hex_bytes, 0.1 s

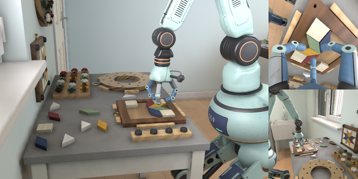R 108 391 1017, -1 100 -1, -96 -1 -27, 43, tips 0 -29 133, 26 15 132, -25 15 132. Base. Camera 443, 0 32 95, 100 -1 0

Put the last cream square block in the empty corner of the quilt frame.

8038047F981B803800B28800800800800800800800800800800800800
